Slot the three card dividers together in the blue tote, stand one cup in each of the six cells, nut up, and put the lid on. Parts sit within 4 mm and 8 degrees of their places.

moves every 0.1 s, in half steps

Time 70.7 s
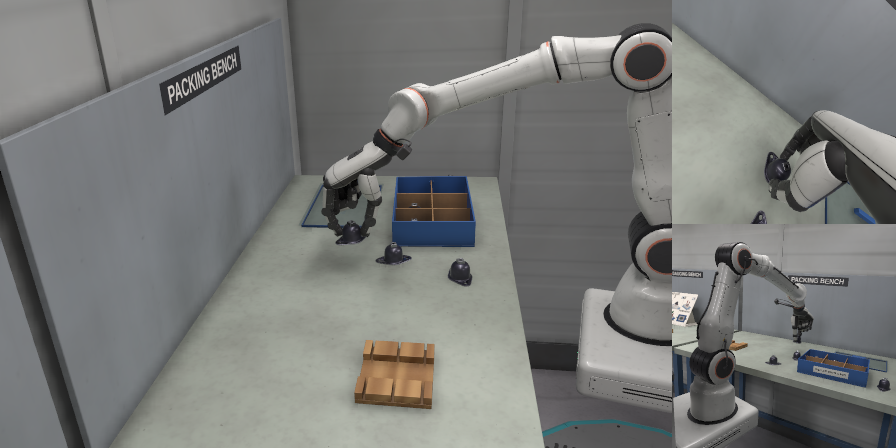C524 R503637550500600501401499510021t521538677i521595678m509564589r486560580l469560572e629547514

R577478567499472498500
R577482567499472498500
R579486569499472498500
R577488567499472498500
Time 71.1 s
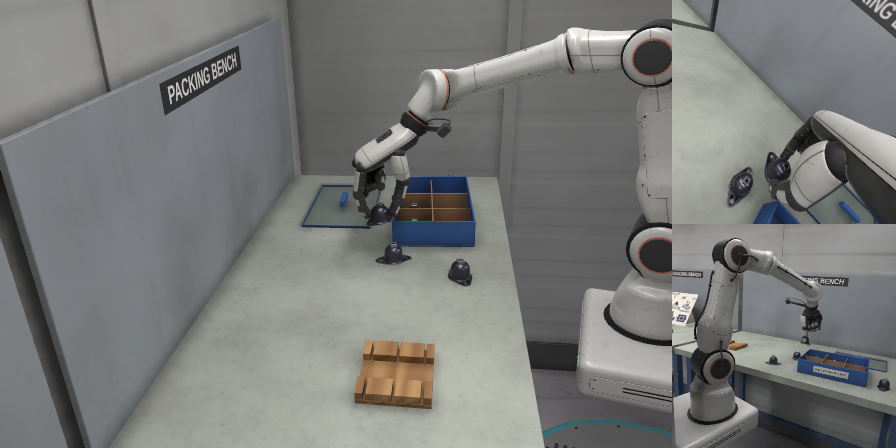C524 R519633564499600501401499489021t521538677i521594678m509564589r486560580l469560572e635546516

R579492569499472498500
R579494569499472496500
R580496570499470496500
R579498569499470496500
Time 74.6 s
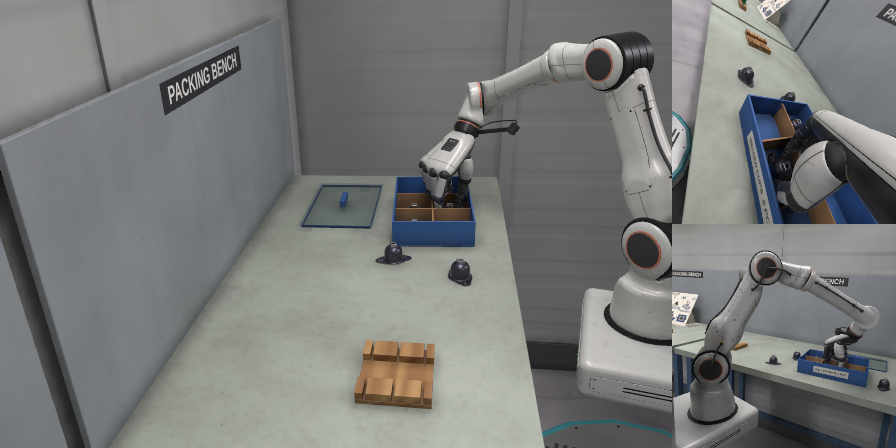C524 R564654604500600500423500436023t520536676i521596678m509564589r485561579l469560572e631554543

Rt500498500i500501500
Ri500501500
hold
R502494499
R502472499
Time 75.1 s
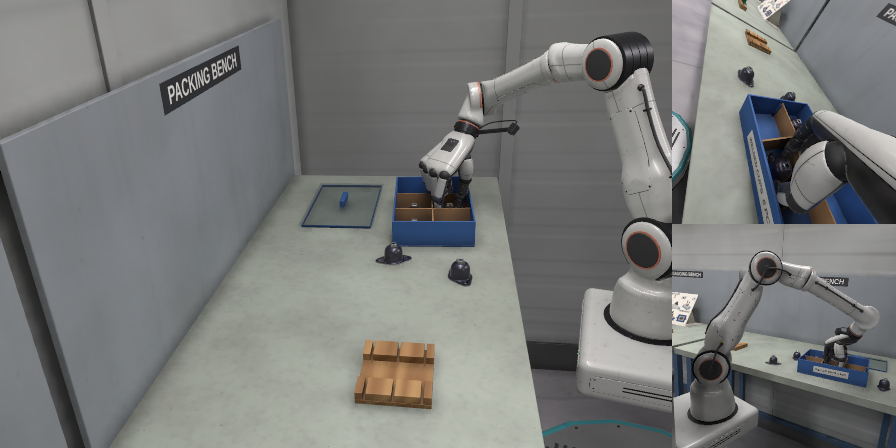C524 R564654604500600500423500436025t520535676i521597678m509564589r485561579l469560572e631554543

R502444499
R500418497m500499505r501499502l499499502
R501408492t501497500i500503500m500498510r501497509l500497507
R499426466500496500500t501496500i500504500m500498511r501499507l500498505
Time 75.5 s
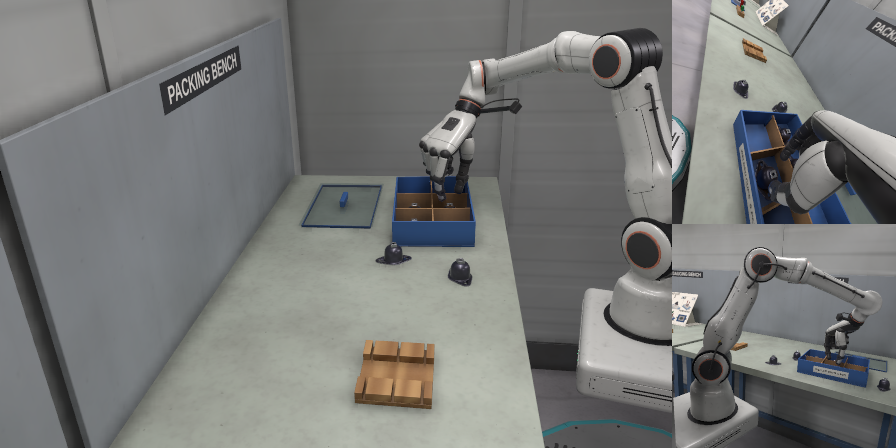C524 R564638603499600501423500436025t520534676i521598678m509562595r486559583l468558575e633551538

R495450436499492498500m500497506r500499504l501498507
R490472413499490498500m500499504r499500503l501500504
R490486403499488498500m500500503l501500502
R492496399497486500500r500500503l501500502
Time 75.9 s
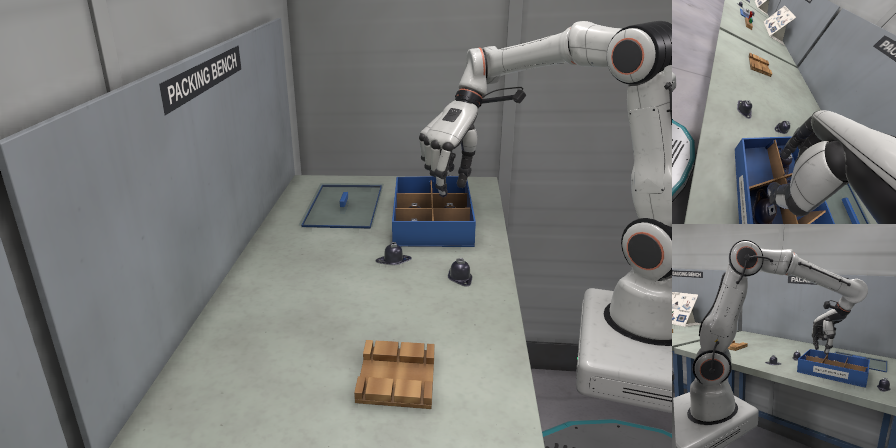C524 R562631586500600501428501431029t521531676i521602678m509560602r486558589l469557581e637547526

R493502400498488501500m500501502r500500503
R491506397498488501500m500501502r500500503l501500502
R491508397497488500500l501499502
R492510399497488500500r500499502
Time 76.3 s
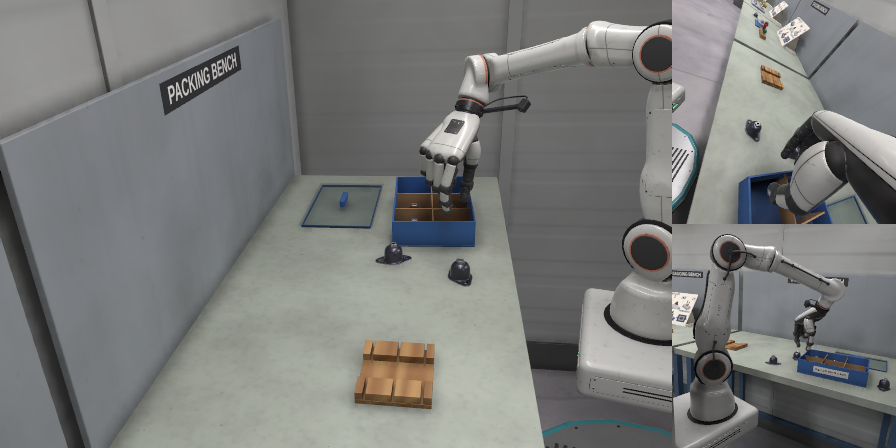C524 R560632565500600502434501424029t521531676i521602678m509561605r486558592l470556584e642545515

R492514396497486500500
R491518402498486501500r500499501
R491522404497488502500
R493528410497490502500
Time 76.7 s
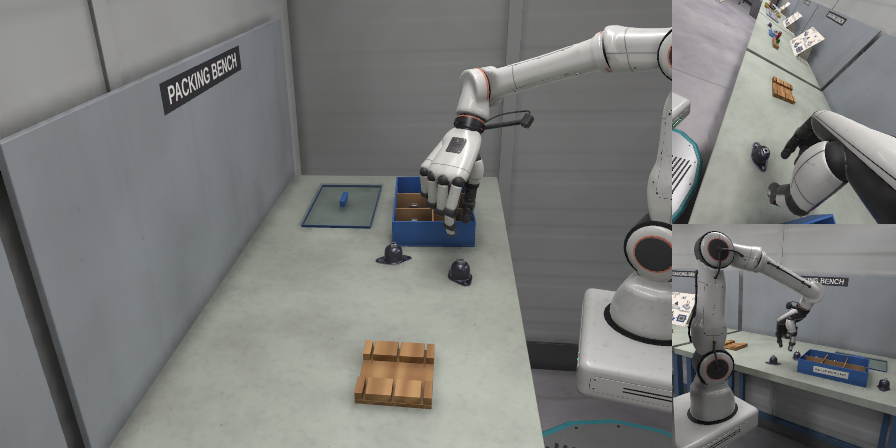C524 R558636543500600501442501418029t521531676i521602678m509561605r486557594l470555585e649544507

R495532424497490500500
R496530448
R497522472497498502500
R500512490
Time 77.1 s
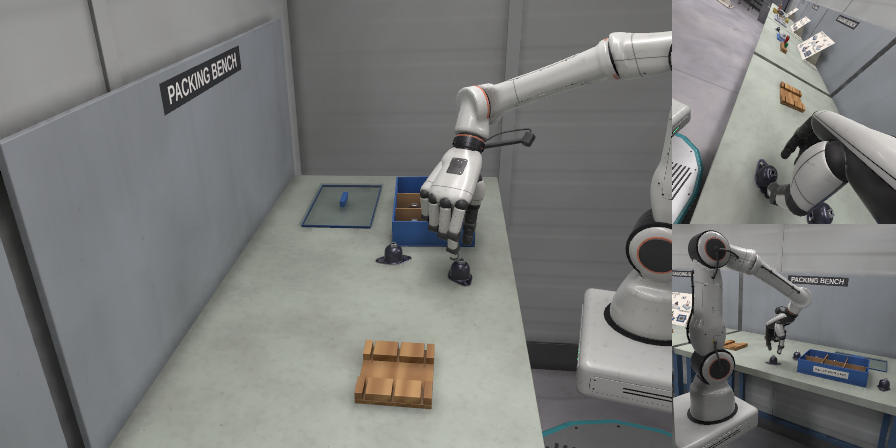C524 R557642531500600501446501416029t521531676i521602678m509561605r486557594l470555585e651544506

hold
hold
hold
hold
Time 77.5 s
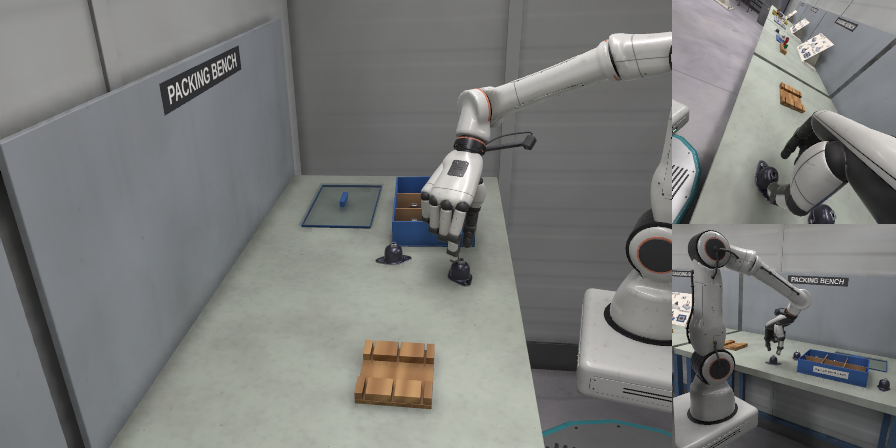C524 R557643531499600500446500416029t521531676i521602678m509561605r486557594l470555585e651544506

hold
R501500502
R500500503
hold
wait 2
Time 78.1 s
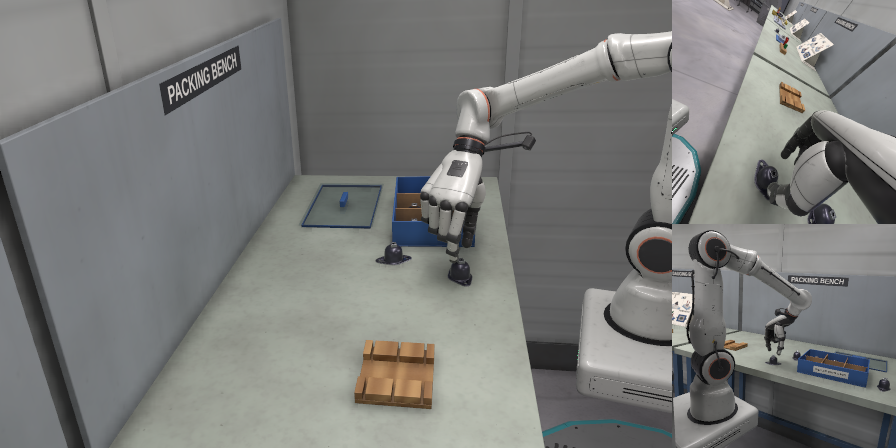C524 R557643531500600500446500416029t521531676i521602678m509561605r486557594l470555585e650544506

R502514499
R500528500500498500500
R501538502
R501540502
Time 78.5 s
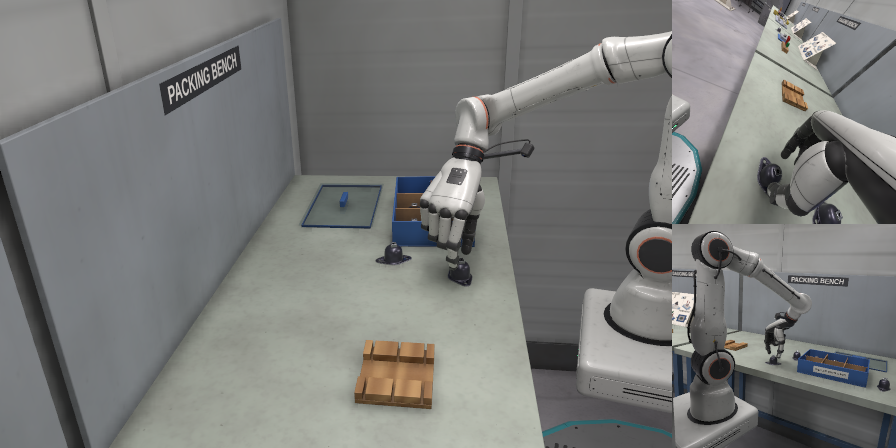C524 R557647531500600500447500415029t521531676i521602678m509561605r486557594l470555585e648544508

R502534499
R502524499t501502500i500498500
R502512499t501504500i500495500
R501506502
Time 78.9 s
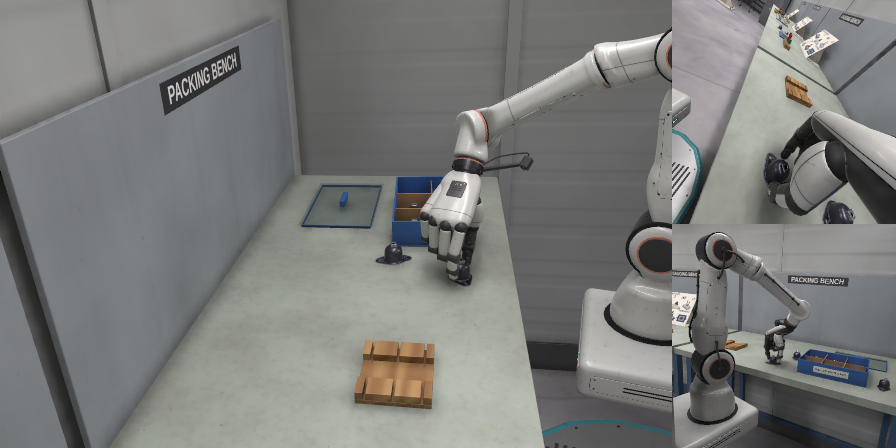C524 R557654531500600500447500415028t521532676i522601678m509561605r486557594l470555585e646544509

Rt500503500i500495500
Rt500503500i500495500
Rt500498500i500495500
Rt500499500i500499500
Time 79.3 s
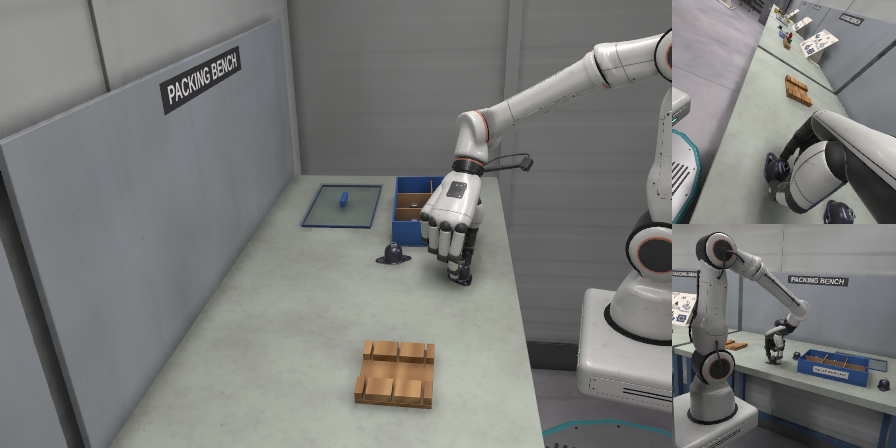C524 R557655531500600500447500415023t521534676i522595678m509561605r486557594l470555585e646544509

Rt500504500i500496499m499501499r500500499l500500499
Rt501510499i501491498m500500496r500500496l501500496
Rt501513498i501488497m500500495r500500496
Rm500500495r500500496l501501496
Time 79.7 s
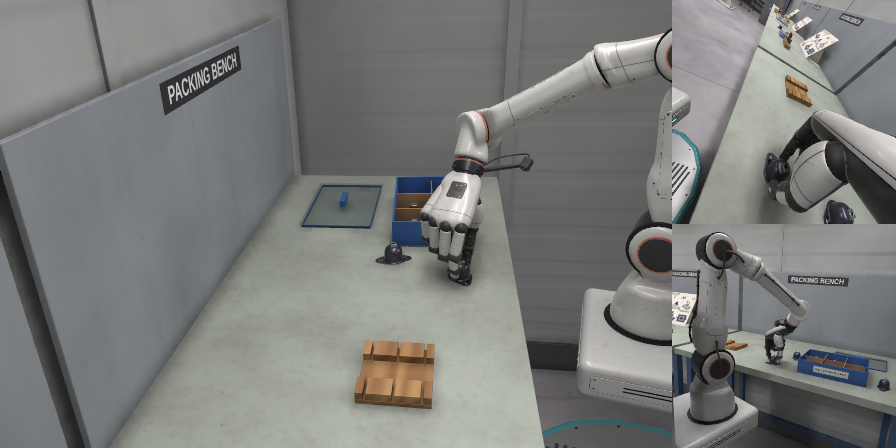C524 R557655531500600500447500415021t522536677i522593678m509562601r486557590l470556581e646544509

Rt501513497i502487497m500500495r500500496l501501496
Ri502487497m500500496r500501496
R500496500m500500496r500501496l500501497
R501482502m500500496r500501496l500501497
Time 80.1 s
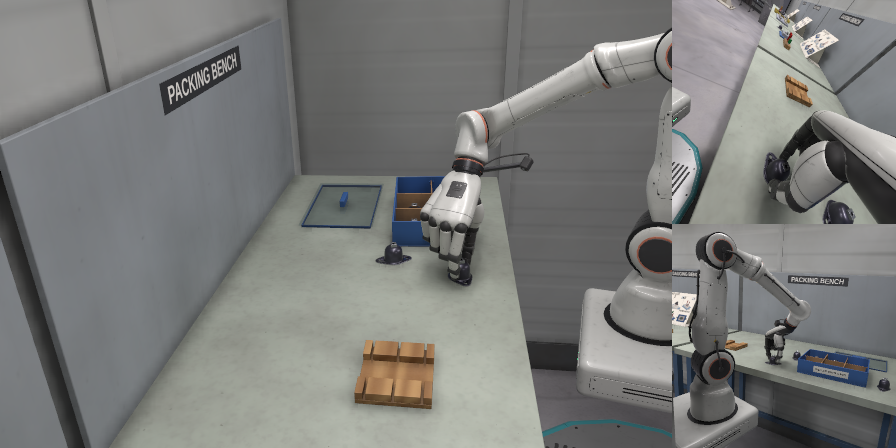C524 R557654531500600500447500415020t522536676i522593678m509562595r486558585l470557577e646544509

R502464506500502500500m500500496r500501496l500501497
R504444525500506500500m500500496r499501497l500501497
R505432546500508500500
R506434568500512500500m500502498r499502498l500501498
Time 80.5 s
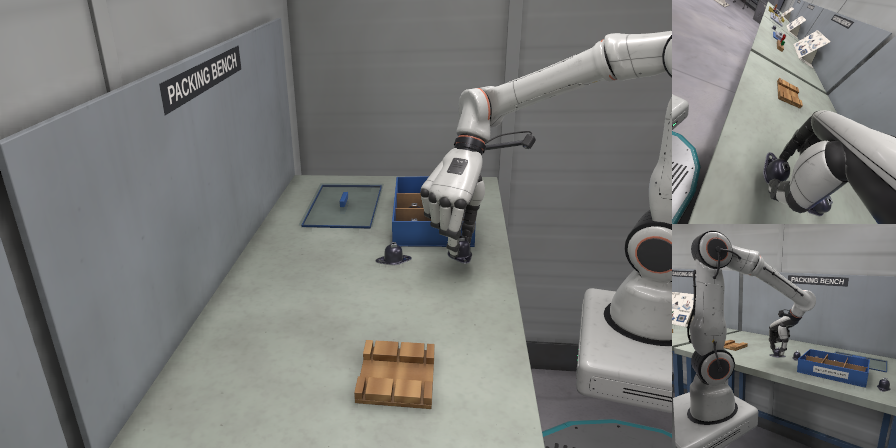C524 R558642538499600500443500418020t522536676i522593678m509562590r486558581l469558573e649544507

R507444582500516497500
R508458591500518497500
R507466597500518497500m500501499r500502499
R510474600502518499500
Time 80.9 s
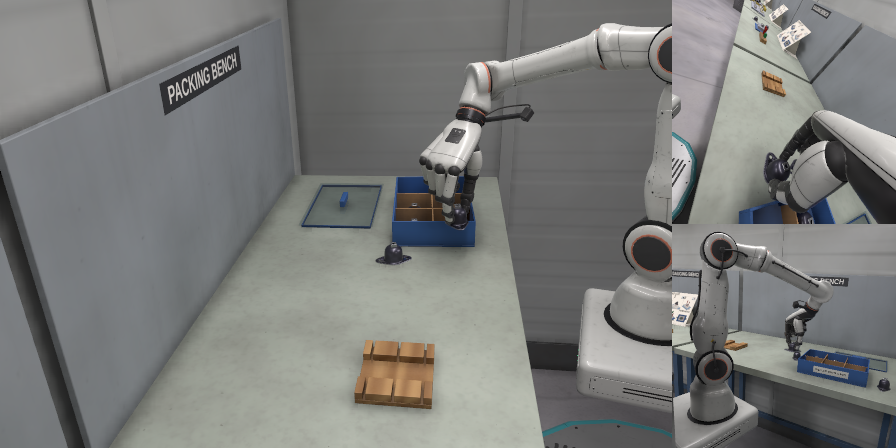C524 R559633558499600500433499426021t522536676i522593678m509564589r486561580l469559572e646544511

R508484601502520499500
R509498596502518499500
R507508587502516499500
R506516558502512499500
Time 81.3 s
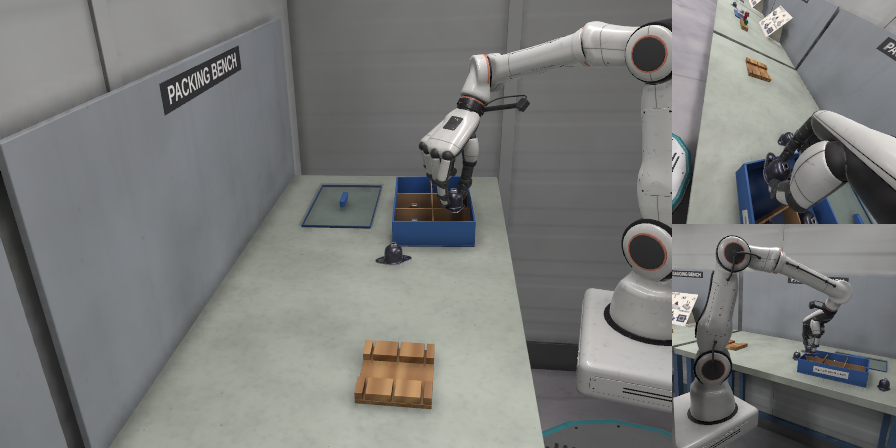C524 R561633577500600499424499435021t522536676i522593678m509565589r486561579l469559572e640546519

R503520528
R500512507
R501504502
hold
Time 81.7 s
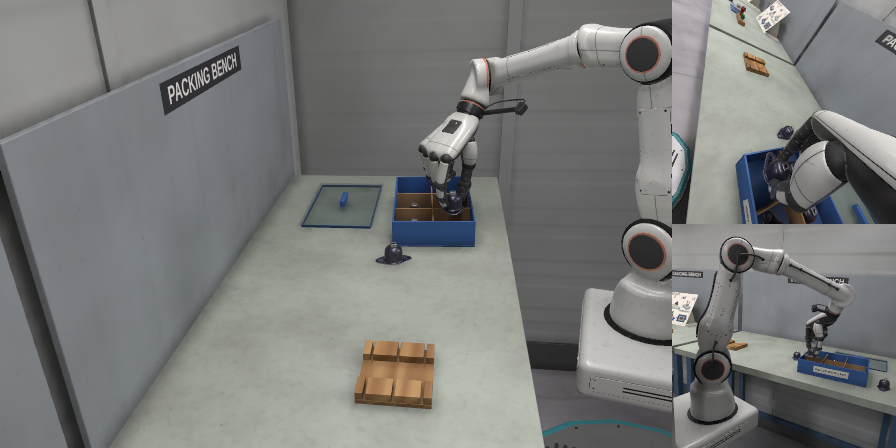C524 R561636579500600500423500436021t522536676i522593678m509565589r486561579l469559572e639546522

hold
R500518500
R500540500
R501556502
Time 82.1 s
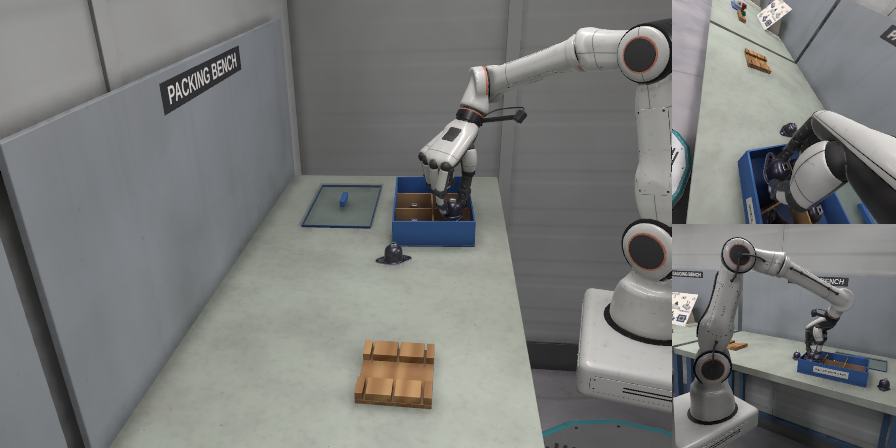C524 R561642580500600500423500436021t522536676i522593678m509565589r486561579l469559572e638546523

R502558499
R502554499
R502542499
R502528499
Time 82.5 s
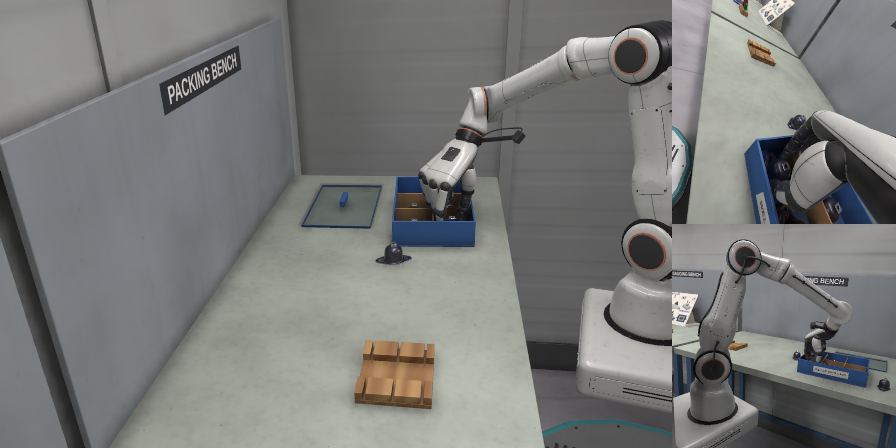C524 R561653580500600500423500436021t522536676i522593678m509565589r486561579l469559572e636547526

R502516499t500509498i501490497
Rt500503499i500497499
R502500499t500499500i500501500
Ri500501500
Rt500498500i500502500
hold
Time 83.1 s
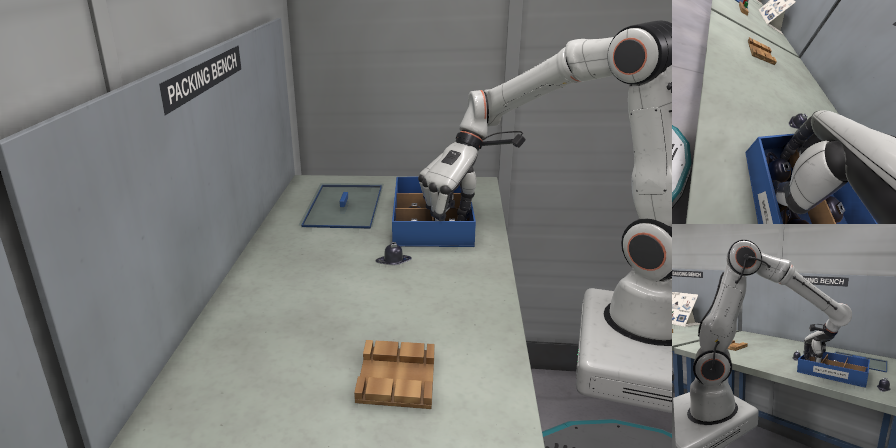C524 R561654579500600500423500436025t521534676i521595678m509565589r486561579l469559572e636547527

hold
R502472499t501501500
R502444499i501501500
R502420499t500502500i500502500m500499504r500499502l500499502
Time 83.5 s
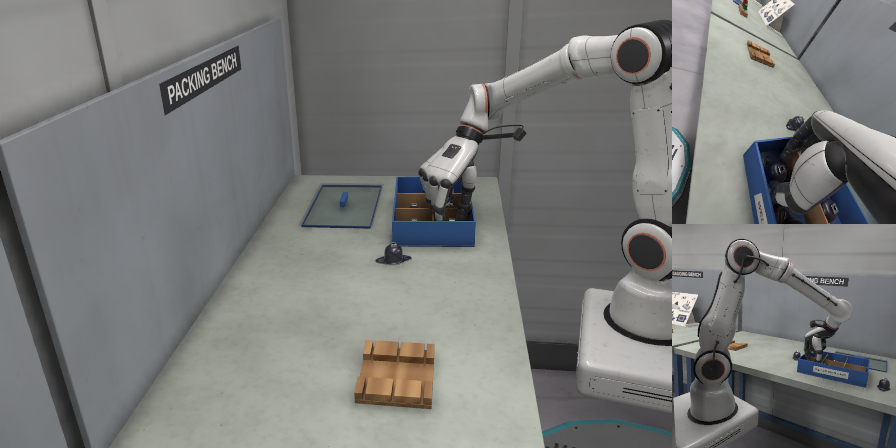C524 R561648580500600500423500436025t522534676i522596678m509565589r486561579l469559572e637547525

R498410497t500498500i500505500m500499508r500500505l501496504
R481424484500498500500t499497500m500499508r500499506l501497507
R458446471500494500500m499500509r500499504l501499504
R439472458499492498500m499499508r500496506l501500503
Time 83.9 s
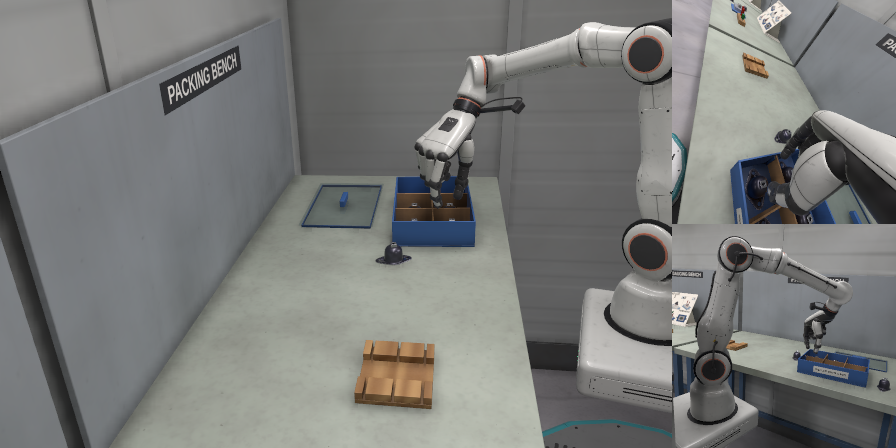C524 R556632576499600501424500435029t521532676i522601678m509563598r486560586l469556578e639546521

R428490451499490498500m500500503r500497505l501500502
R425504446500488500500m500500503r500499506l500500502
R423512443498488501500r500500503l500500502
R425520446500490503500r500500503l500500502
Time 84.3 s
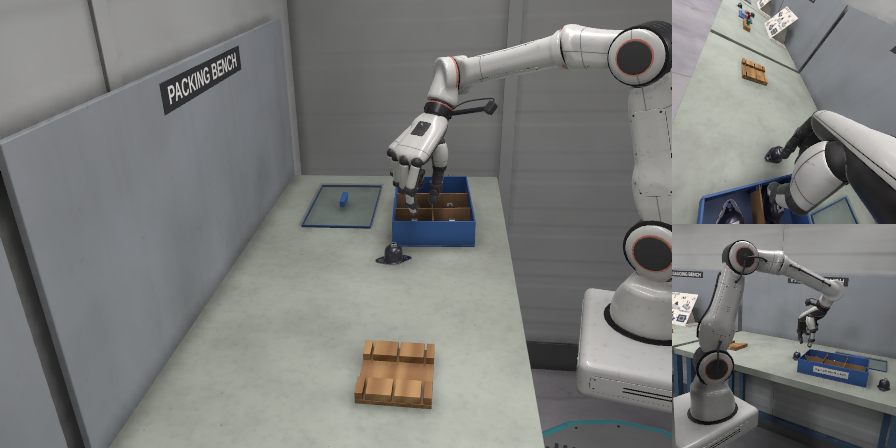C524 R542632567501600501429501429029t521532676i522602678m509562603r486557592l469556581e632547523

R427526449500490503500m500499502l501500502
R435532453500490503500l501500503
R446538461500492503500m500500501
R465536474498496504500
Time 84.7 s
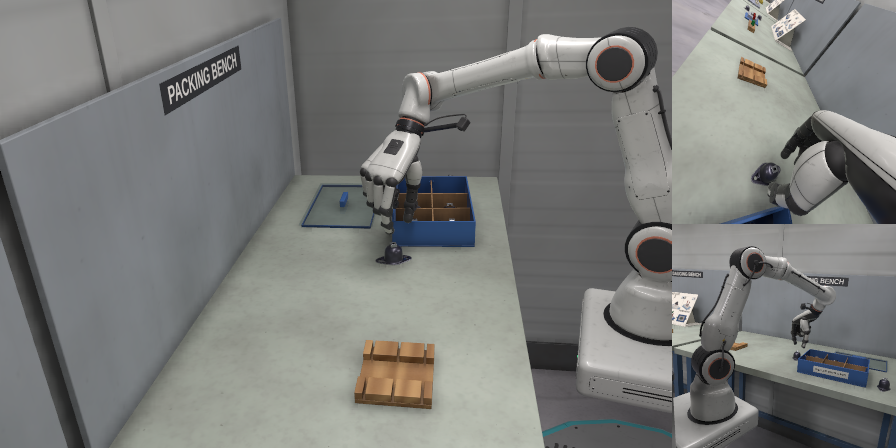C524 R526639556502600501435502424029t521532676i522602678m509561605r486557594l470555584e624550525

R483528488
R498514497
R502504499
hold
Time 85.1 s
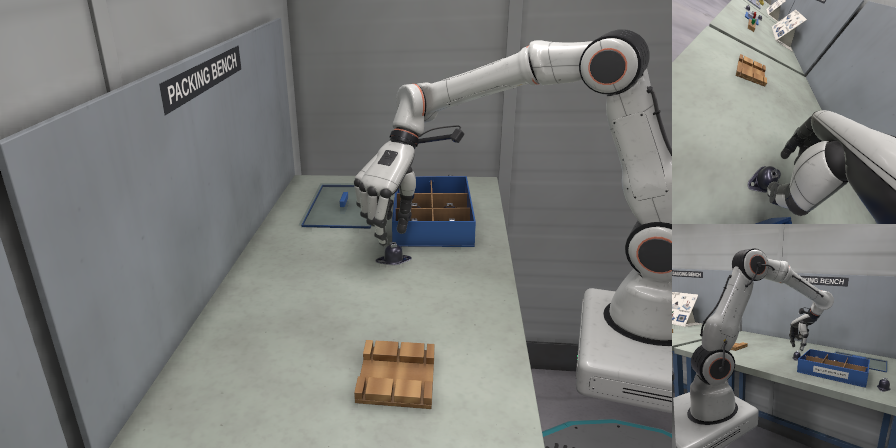C524 R523643554500600500436500423029t521532676i522602678m509562605r486557594l470556584e622550526

hold
R502512499
R502528499
R502540499
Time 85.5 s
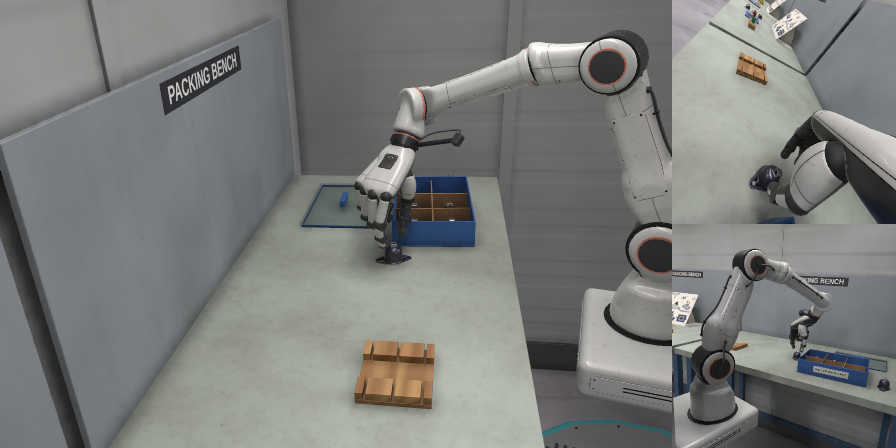C524 R523647554500600500436500424029t521532676i522602678m509562605r486557594l470556584e622551526

R503540500
R503532500
R501522502t500502500i499498500
R502512499t500504500i499496500
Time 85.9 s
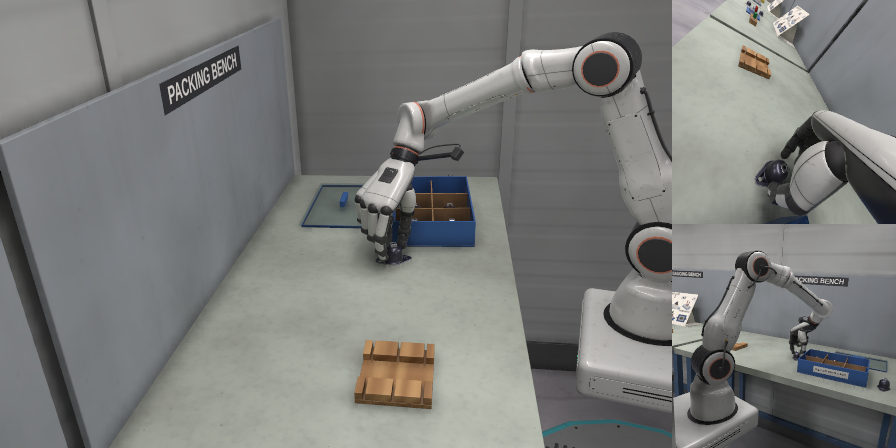C524 R523654554500600500436500424029t521532676i522601678m509562605r486557594l470556584e620552528

R502506499i500496500
Rt500503500i500495500
Rt500498500i500495500
Ri500495500
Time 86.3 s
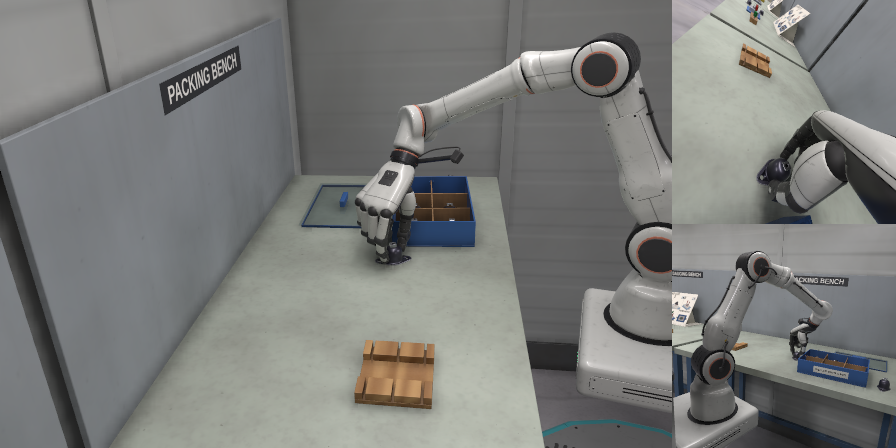C524 R523655554500600500436500424023t521535676i522596678m509562605r486557594l470556584e619552528

Ri500495500
Rt500503500i500497499r500500499
Rt501509499i501494498m500500497r500501497l500500497
Rt501513498i501490497m500499495r500500496l501500496
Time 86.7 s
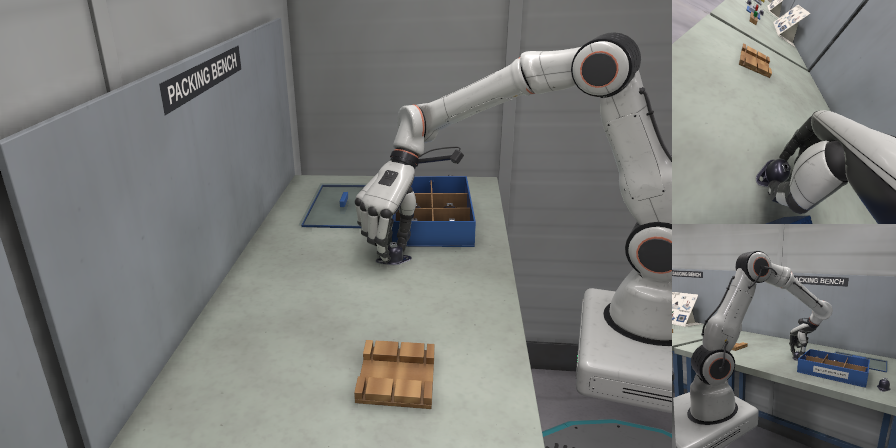C524 R523655554500600500436500424022t521535676i522593678m509562604r486558592l470556583e619552528

Rm500500495r500500496l501501496
Rt501512497i501489497m500500495r500500496l501501496
Rt501512498m500500496r500500496
Ri502488497m500500496r500501496l500501497
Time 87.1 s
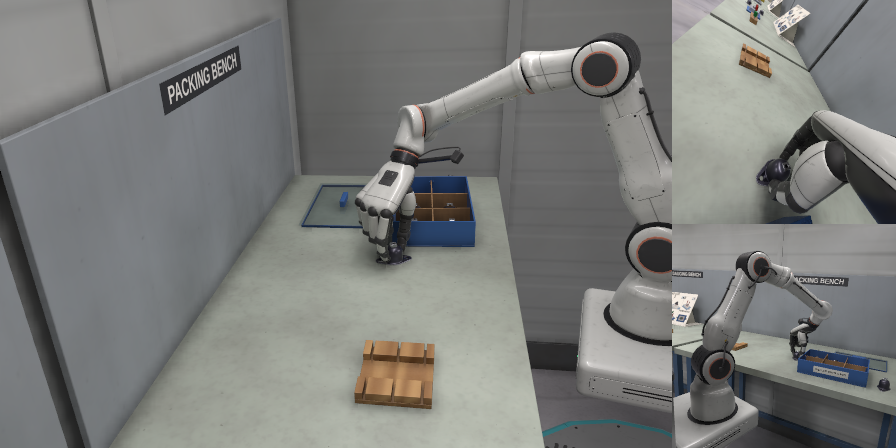C524 R523655554500600500436500424020t521536676i522593678m509562597r486557587l470557578e619552528

Rm500500496r500501496l500501497
R504496499m500500496r500501496l500501497
Rm500500496r499501496l500501497
Rm500501496r499501497l500501497
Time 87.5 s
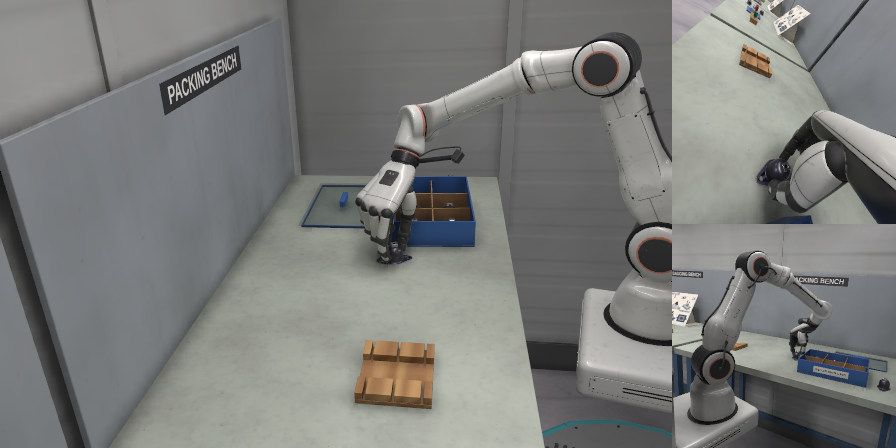C524 R524655554500600500436500424021t521536677i522593678m509562592r486559582l469558574e620552528

hold
Rm500502498r500502498l500501499
R502496499
R502486499
R502470499
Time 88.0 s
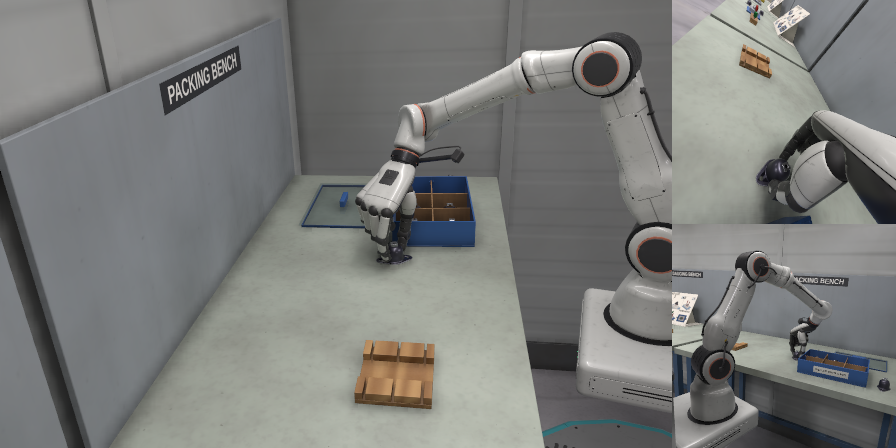C524 R523654554500600500436500424022t521536677i522593678m509564589r486560580l469559572e620552527

R504448502500502500500
R508424507500504500500
R513418520500512500500
R521432534500524500500
